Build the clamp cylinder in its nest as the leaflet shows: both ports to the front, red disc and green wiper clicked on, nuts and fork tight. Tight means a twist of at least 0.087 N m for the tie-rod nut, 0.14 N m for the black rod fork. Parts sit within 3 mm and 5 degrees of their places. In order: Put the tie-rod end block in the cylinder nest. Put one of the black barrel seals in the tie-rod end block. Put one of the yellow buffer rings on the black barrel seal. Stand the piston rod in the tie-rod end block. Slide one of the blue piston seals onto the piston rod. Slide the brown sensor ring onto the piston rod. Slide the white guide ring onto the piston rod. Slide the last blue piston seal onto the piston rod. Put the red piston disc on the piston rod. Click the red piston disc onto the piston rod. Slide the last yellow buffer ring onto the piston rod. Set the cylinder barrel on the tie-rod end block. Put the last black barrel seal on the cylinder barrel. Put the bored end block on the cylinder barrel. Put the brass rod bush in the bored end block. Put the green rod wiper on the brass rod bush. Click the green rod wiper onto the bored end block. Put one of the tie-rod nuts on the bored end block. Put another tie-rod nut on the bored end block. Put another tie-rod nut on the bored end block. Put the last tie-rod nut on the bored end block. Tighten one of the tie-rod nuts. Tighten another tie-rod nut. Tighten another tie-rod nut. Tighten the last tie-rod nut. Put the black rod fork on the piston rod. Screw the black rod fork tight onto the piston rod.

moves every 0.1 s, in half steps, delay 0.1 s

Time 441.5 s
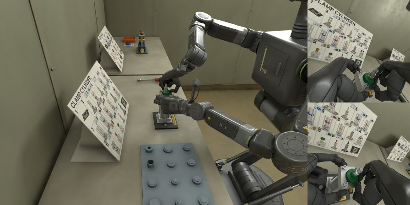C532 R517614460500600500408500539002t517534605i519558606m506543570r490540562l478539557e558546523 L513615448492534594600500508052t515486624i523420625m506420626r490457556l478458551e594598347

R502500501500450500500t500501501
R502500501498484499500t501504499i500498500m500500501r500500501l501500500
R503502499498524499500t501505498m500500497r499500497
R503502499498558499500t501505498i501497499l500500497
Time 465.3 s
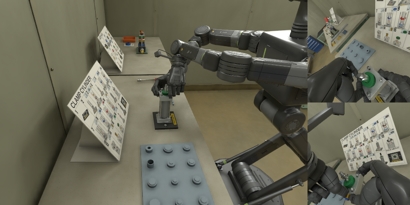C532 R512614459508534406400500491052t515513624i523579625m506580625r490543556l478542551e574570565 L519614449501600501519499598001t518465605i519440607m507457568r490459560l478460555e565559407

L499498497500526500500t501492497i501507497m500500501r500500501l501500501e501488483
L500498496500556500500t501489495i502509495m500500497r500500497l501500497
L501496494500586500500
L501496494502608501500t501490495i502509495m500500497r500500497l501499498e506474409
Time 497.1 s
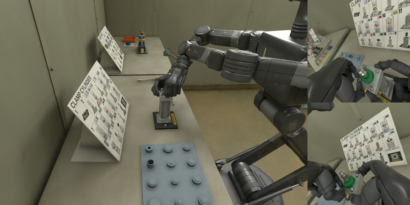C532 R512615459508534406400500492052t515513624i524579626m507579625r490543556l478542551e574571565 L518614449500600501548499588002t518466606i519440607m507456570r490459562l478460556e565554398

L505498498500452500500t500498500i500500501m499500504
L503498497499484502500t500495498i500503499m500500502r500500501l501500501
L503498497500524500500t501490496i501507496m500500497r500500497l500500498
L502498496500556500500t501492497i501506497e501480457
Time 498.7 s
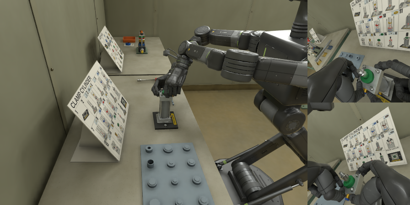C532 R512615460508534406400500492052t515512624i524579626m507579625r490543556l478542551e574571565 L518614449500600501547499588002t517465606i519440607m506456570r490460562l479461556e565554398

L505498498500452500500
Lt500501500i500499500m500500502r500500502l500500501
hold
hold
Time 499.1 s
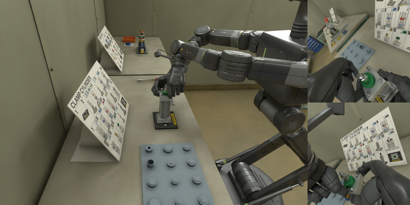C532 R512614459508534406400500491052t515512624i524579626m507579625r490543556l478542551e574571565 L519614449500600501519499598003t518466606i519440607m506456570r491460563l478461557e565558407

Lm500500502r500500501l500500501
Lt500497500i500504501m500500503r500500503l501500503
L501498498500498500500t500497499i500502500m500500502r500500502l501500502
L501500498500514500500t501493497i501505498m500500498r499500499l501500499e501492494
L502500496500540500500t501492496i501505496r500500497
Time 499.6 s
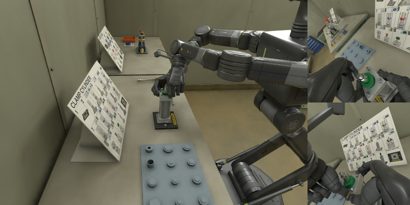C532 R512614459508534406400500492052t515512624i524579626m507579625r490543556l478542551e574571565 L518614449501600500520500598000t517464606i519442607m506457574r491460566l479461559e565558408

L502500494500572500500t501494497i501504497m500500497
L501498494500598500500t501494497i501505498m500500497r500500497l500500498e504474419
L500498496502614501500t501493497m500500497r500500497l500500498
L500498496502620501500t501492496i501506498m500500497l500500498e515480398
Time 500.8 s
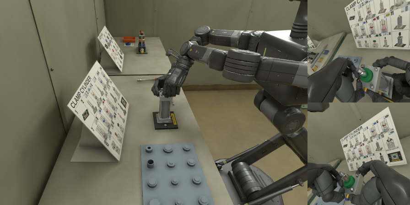C532 R512615460508534406400500492052t515512624i524579626m507579625r490543556l478542551e574571565 L518614449500600501555499583002t517465606i519441606m506456570r491460562l479461556e565553396

Rt504537490i498480496 L505498498498434499500i499501501m500500504r500500504l500500503
L505498498500466500500t500497499i499501500r500500503
L503498497500504500500t501493497i500505498m500500501r499499500l501500500
L502498496500542500500t501488495i501508496m500500497r500500497l501500497e500484470
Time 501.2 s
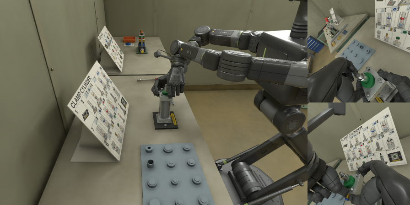C532 R512614459508534406400500491052t515512624i524579626m507579625r490543556l478542551e574571565 L519614449501600500519500598000t517464605i518441607m506457573r491460565l478461559e565558408

L500498496499574502500t501491496
L501498494502598501500m500500497r500500497l500500498e504470419
L499498493502614501500t502490495i502509496m500500497r500500497l500500498
L498500495500620500500t502489494i502509495m500500497l500499498
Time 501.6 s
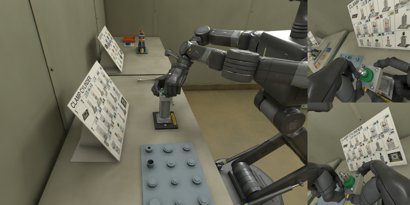C532 R512614459508534406400500492052t515513624i524579626m507579625r490543556l478542551e574571565 L518614449501600500567499574000t517463606i518442607m506457569r490460561l479461555e565554397

L500500496500598500500t501494498i501504498m500500499r500500499l500500499e516490418
L501500498500554500500t499500500i499500500m500500502r500500502l500500501
L500500500502494501500t499501500i499499500r500500502
L502500501502434501500t500502500i500498500
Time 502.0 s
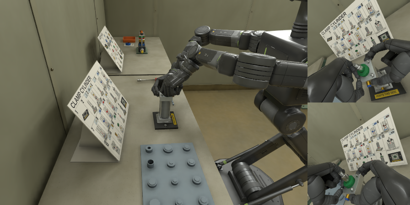C532 R512614459508534406400500492052t516513624i524579626m507579625r490543556l478542551e574571565 L518614448500600500596500529000t517463606i518442607m506457569r490460561l479460555e568551382

L504500502500396500500i500498500
L506500502498382499500e487520607
L504498500498390499500
L505498498500404500500
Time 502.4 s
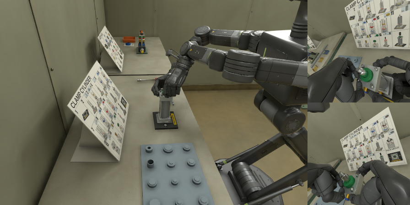C532 R512614459508534406400500491052t515513624i524579626m507579625r490543556l478542551e574571565 L518614449500600500556500583002t517465606i519441606m506457570r491460562l478460555e565554396

L505498498500434500500i499501501m500500505r500500505l500501504
L505498498500466500500t501495498i500503499m500500503r500500503
L503498499500504500500t501491496i501507497m500499500r499499500l501500501
L501498498500540500500t501489495i501508496m500500497r500500497l501499497e500484474
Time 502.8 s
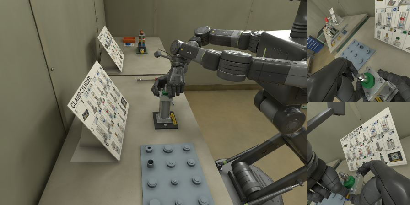C532 R512614459508534406400500491052t516513624i524579626m507579625r490543556l478542551e574571565 L519614449500600501519499598000t518464605i518442607m507457573r491460565l478461559e565558407

L500498496500574500500m500500497r500500497l501499497
L501498494500600500500t501490495i502509496m500500497r500500497l501500498
L498498495500614500500m500500497r500500497l500500498e509478402
L498500495502620501500t502489494i502509495m500500497l500500498
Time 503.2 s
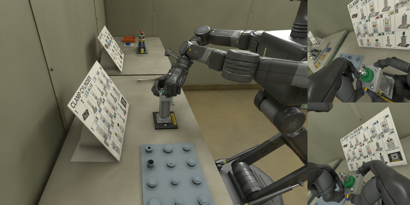C532 R512614459508534406400500492052t516513624i524579626m507579625r490543556l478542551e574571565 L518614449501600500567499574000t518463606i519442607m507456569r490460561l479460555e565554397

L500500496502596501500t500494497i500504497m500500499r500500499l500500499e516486416
L501500498500554500500t500499500i499500500m500500502r500500502l500500501
L500500500500494500500t500501500i500499500r500500502
L502500501500436500500t500502500i500498500
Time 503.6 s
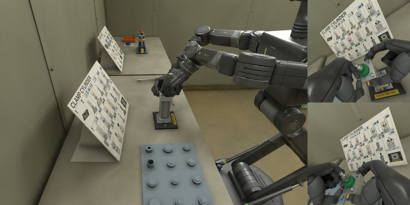C532 R512614459508534406400500492052t516513624i524579626m507579625r490543556l478542551e574571565 L518614448501600500596499529000t518463606i518442607m507456568r491460561l479460555e568551382

L504500502500396500500
L504500502500382500500e486524605
L504498500500390500500
L505498498498404499500i499499501
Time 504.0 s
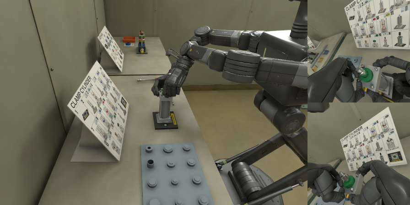C532 R512615459508534406400500491052t516513624i524579626m507579625r490543556l478542551e574571565 L518614449500600501555499583002t517465606i519441606m507456569r491460561l479460555e565554396

L505498498498434499500i500501501m500500505r500500505l500501504
L504498500500466500500t500495498i500503499m500500504r499500504
L503498497500504500500t501491496i501507497m499500500r499499500l500500501e501496498
L502498496500542500500t502488494i502509495m500500497r500500497l501499497e500484470
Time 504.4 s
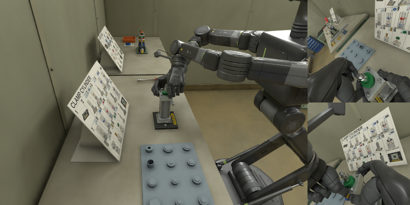C532 R512614459508534406400500491052t516513624i524579626m507579625r490543556l478542551e574571565 L518614449501600501519499598000t518464605i518442607m507457573r490460565l478461559e565558408

L500498496499574502500t501490495r500500497l501499497
L500498496500600500500m500500497r500500497l501499498e505474417
L498498495502614501500t501490495m500500497r500500497l501499498
L498500495502618501500m500500497e516480396
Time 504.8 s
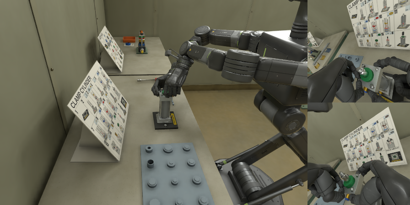C532 R512614459508534406400500492052t516513624i524579626m507579625r490543556l478542551e574571565 L518614449501600500568499574000t518463605i519442607m506456569r490460561l479460555e565554397

L500498496500596500500t501495498i501504498m500500499r500500499l500500499
L501498498500554500500t501500500i499500500m500500502r500500502l500501501
L500500500500494500500t500501500i500499500r500500502
L502500501502436501500t500502500i500498500
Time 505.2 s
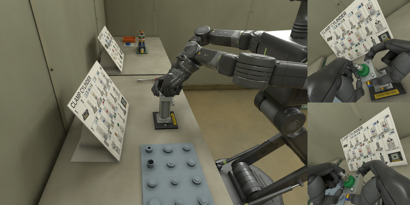C532 R512614459508534406400500492052t516513624i524579626m507579625r490543556l478542551e574571565 L518614448501600500595499530000t518463606i519442607m506457568r490460561l479460555e568551382

L504500502500398500500i500498500e484510593
L504498502500382500500
L504498500498388499500
L505498498498406499500
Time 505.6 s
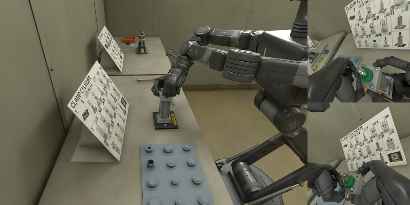C532 R512614459508534406400500491052t516513624i524579626m507579625r490543556l478542551e574571565 L518614449500600501555499584002t518465606i519440606m506456569r490460561l479461555e565554396

L505498498498436499500t500500501i500503502m500500505r500500505l500500504
L505498498499468502500t500497499i500501500m500500504r500500504
L503498497499504502500t500493497i500505498m500500501r500499501l500500501
L502500496500540500500t501488495i501507496m500500497r500500497l501500497e499486471
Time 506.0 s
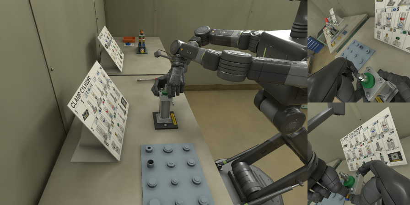C532 R512615459508534406400500491052t516513624i524579626m507579625r490543556l478542551e574571565 L519614449500600500520500598000t518464606i519442607m506457573r490460565l479461559e565558407

L500498496500572500500t501492497i501506498l501500497
L500498496500598500500t501491496i501506497m500500497r500500497l501499498e504474419
L498498495500614500500i501507497m500500497r500500497l500500498
L498500495500622500500t501490495i501508496m500500497l500500498e516482392
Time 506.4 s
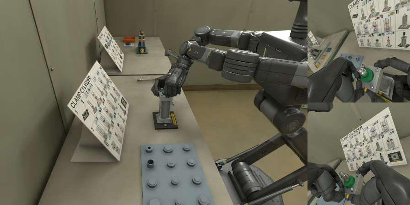C532 R512614459508534406400500492052t516513624i524579626m507579625r490543556l478542551e574571565 L518614449500600500567500574000t518463606i519442607m506457569r491460562l479460555e565554398

L500500496502596501500t501495498i501504498m500500499r500500499l500500499
L502500496502554501500t500499500i501500500m500500502r500500502l500500501
L501500498500494500500t500501500i500499500r500500502
L502500501500436500500t500502500i500498500e488504558
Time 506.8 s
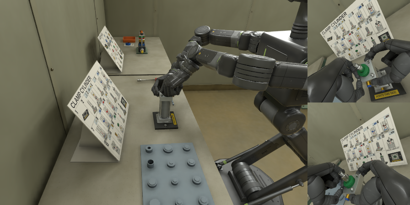C532 R512614459508534406400500492052t516513624i524579626m507579625r490543556l478542551e574571565 L518614448500600500596500530000t518463606i519442607m507457569r491460561l479460555e568552381

L503500503500398500500
L506500502500382500500t500501500e487516607
L506500501500388500500i500499500
L504498500500406500500
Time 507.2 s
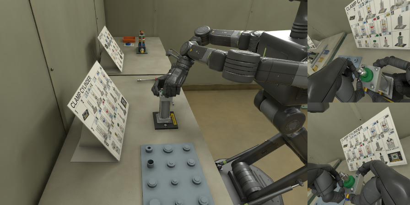C532 R512615460508534406400500492052t516513624i524579626m507579625r490543556l478542551e574571565 L518614449500600501555500583002t518465606i519441607m507457570r491460562l479460555e565554396

L505498498498434499500
L503498497498468499500
Lt500501500m500500502r500500502l500500502
L503498499
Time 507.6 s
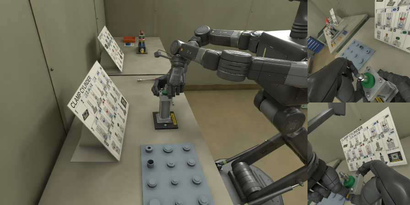C532 R512615459508534406400500491052t516513624i524579626m507579625r490543556l478542551e574571565 L518614449500600500519500598003t518466606i519440607m507457570r491460562l479460555e565558408

hold
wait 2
Lt500497501i500504501m500500503r499500502l500501502
L502498496500504500500t501496499i500503499m500500502
L502498496502526501500t501492496i501507497m500500498r499499499l500500499
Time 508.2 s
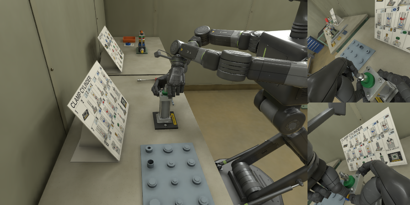C532 R512614459508534406400500491052t516513624i524579626m507579625r490543556l478542551e574571565 L518614449500600500520500598001t518465606i519441607m507457573r490460565l478461558e565558408

L502500496502556501500t501490494i501508495r500500497l501499497e499482456
L502498496500586500500t501492496i501507497
L500498496500606500500t501491496m500500497r500500497l501499498
L500498496500616500500t501490495i502508496m500500497r500500497l500499498e513478399
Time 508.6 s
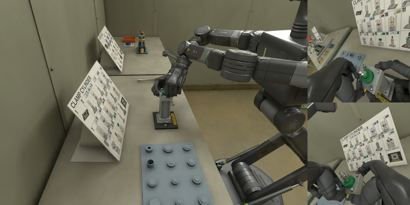C532 R512614459508534406400500492052t516513624i524579626m507579625r490543556l478542551e574571565 L518614449500600500560500580000t518464606i519442607m507457570r490460562l479460556e565555399

L500498496500610500500t500492496i501506497m500500498r500500498l500500498
L502498496500574500500t500497499i500502499m500500501r500500501l500501500
L501498498502524501500t500501500i499499500m500500502r500500502l500500501
L502500501502462501500t500502500i500499500m500500502l500500502e493502532
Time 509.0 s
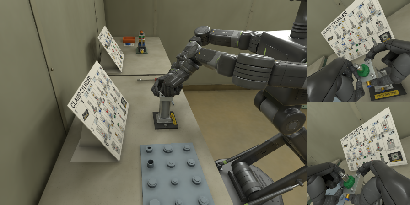C532 R512614459508534406400500492052t516513624i524579626m507579625r490543556l478542551e574571565 L518614448500600500596500529000t518464606i518442607m507457568r490460561l478460554e568552382

L502500501500414500500t500502500i500498500
L504498502500388500500e485512600
L506498501500382500500
L505498498500396500500
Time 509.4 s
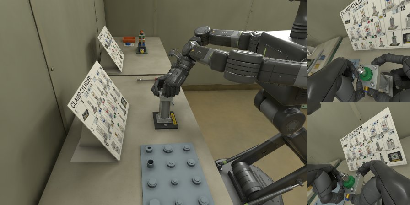C532 R512614460508534406400500491052t516513624i524579626m507579625r490543556l478542551e574571565 L518614449500600501564499577002t518466606i519441607m507457570r490460562l478460556e566553393

L505500498498416499500t500497500i500502501m500500504r500500504l501501504
L504498500498450499500t500497499i500501500l501501503
L504498500500484500500t500494498i500504499m500500501r500499501l501500501
L502498496500524500500t500497498i500502499m500500498r500499498l500499498
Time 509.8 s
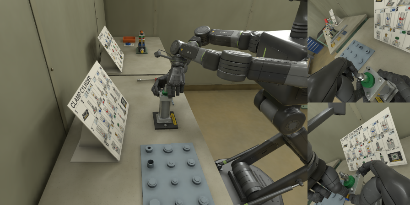C532 R512615459508534406400500491052t516513624i524579626m507579625r490543556l478542551e574571565 L519614449501600500519500598000t518464606i519441607m507457573r490460566l479461559e565558408

L501498494500558500500e500480454
L501498494500588500500t500497499m500500498r500500498l500500498
L500500496502606501500t500496499i500503499m500500498r500500498e506470414
L500498496502618501500t500495498m500500498r500499498l500500498
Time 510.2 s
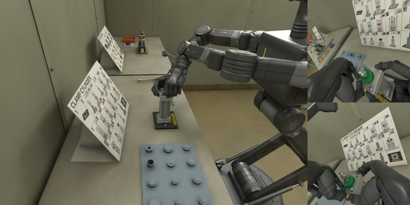C532 R512614459508534406400500491052t516513624i524579626m507579625r490543556l478542551e574571565 L518614449501600500560500580000t518464606i518442607m507457570r490460563l479460557e565555400

L502500494500612500500
L502500494500576500500t500499499i500501499m500500501r500500501l500500501
L501500498502526501500t500501500i500499500
L502500501502462501500t500502500i500498500l500500501e493502532
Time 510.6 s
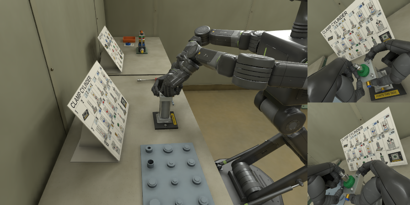C532 R512614459508534406400500492052t516513624i524579626m507579625r490543556l478542551e574571565 L518614448500600500596500529000t519464606i518442607m507457570r490459562l478460556e568552382

L504500502500414500500
L504498502500386500500e485512602
L504498502500384500500t500501500
L505498498498396499500
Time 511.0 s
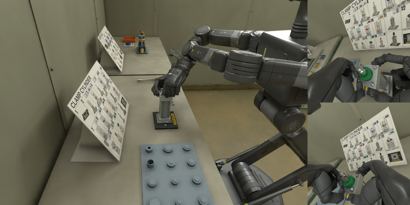C532 R512615460508534406400500491052t516513624i524579626m507579625r490543556l478542551e574571565 L518614449500600501563499577002t518466606i519441607m507457570r490459563l478460556e566553393

L505498498498418499500t499497500i500501501m499500504r500500503l501501503
L505498498500452500500t499499500i499500500
L503498499500484500500t500495499i500504499m500500501r500500501l501500501
L502498496500524500500i500503499m500500497r500500497l500499498e500490485
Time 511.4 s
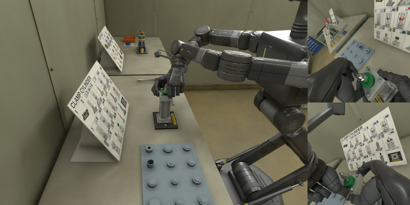C532 R512615459508534406400500491052t516513624i524579626m507579625r490543556l478542551e574571565 L519614449500600500520500598001t518465606i518441607m506457574r490459565l479461559e565558407

L502498496500558500500t500497499i500502499l500500498
L502498494500588500500t500497499l500500498
L501500494500608500500t500496498i501503499m500499498e506472414
L500498496502616501500r500499498l500499498
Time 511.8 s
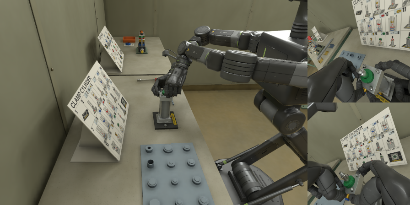C532 R512614459508534406400500491052t516513624i524579626m507579625r490543556l478542551e574571565 L518614449501600500560500580000t518464606i518441607m506457570r490459562l479461556e565555399

L500498496502612501500m500500499r500499499
L502500496500576500500t500499500i500501500m500501501r499500500l500500501
L502500496500526500500t500501500i500499500r500501501l500501501
L502500501502462501500t499502500i499498500e493500532
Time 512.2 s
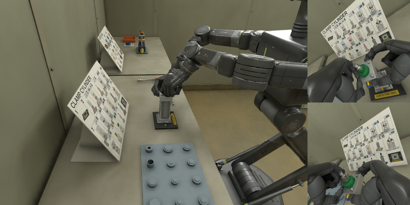C532 R512614459508534406400500492052t516513624i524579626m507579625r490543556l478542551e574571565 L518614448500600500596500529000t519464606i519442607m506457570r490459561l478460556e568552382

L502500501502414501500
L504498502500388500500e485512602
L504498500498382499500
L506498501498396499500
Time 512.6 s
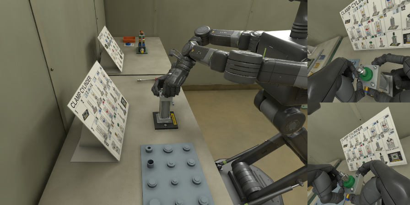C532 R512614459508534406400500491052t516513624i524579626m507579625r490543556l478542551e574571565 L518614449500600501563499577002t518466606i518440607m506457570r490460562l478461556e566553393

Rt503537490m499482496 L506500501500418500500t499497501i500502501m500499504r500500504l501500503
L505498498500452500500t500498499i500501500
L503498497500486500500t500493497i501505498m500499501r500500501l501500501
L502498496500524500500m500500497r500500497l500500498e499488487
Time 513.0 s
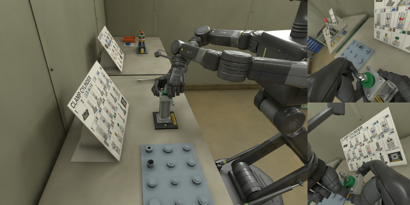C532 R512614459508534406400500491052t515513624i524579626m506579625r490543556l478542551e574571565 L519614449500600500520500598000t518464606i518441607m506456573r490460565l479461559e565558407

L500498496500556500500t500497499i500502499
L500498496500588500500t500496499i500503499m500500497r500500497l500500498
L500498496500608500500t500496498m500500497l500499498e507472412
L500500496502618501500t500494497i501505498r499499498
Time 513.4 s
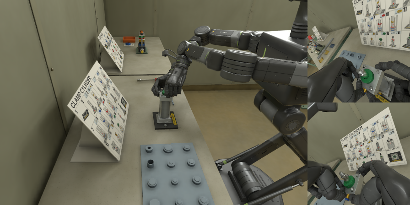C532 R512614459508534406400500492052t515513624i524579626m506579625r490543556l478542551e574571565 L518614449501600500560500580000t518464606i518442607m506456569r491460562l479461556e565555400

L501500494502612501500t500496498i501504498r500499499
L502500496500576500500t500499500i500501500m500500501r500500501l500501501
L502500496500524500500t500501500i500499500l500501501
L502500501502462501500t500502500i500498500e492500534
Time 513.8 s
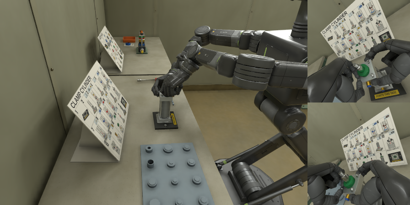C532 R512614459508534406400500492052t515513624i524579626m506579625r490543556l478542551e574571565 L518614448500600500596500529000t518464606i519442607m506456568r490459561l478461555e568552382

L502500501500414500500i500498500m500500501
L504498502500388500500e484512604
L504498502500384500500
L504498500500396500500i499498501
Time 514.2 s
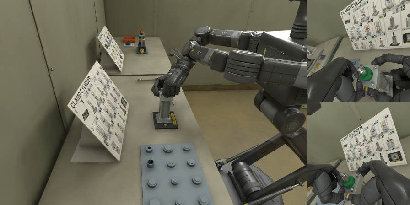C532 R512614459508534406400500492052t515513624i524579626m506579625r490543556l478542551e574571565 L518614449500600501563499577002t518466606i519440607m506456569r490460562l478461556e566553393

L505498498498418499500t499498501i500501501m500500505r500500504l501500504
L505498498498452499500t499499500i499500500
L505498498500484500500t500495498i501504498m500500502r500500502l501500502
L503498497500524500500t500497498i500502499m500500498r500499498l500499498
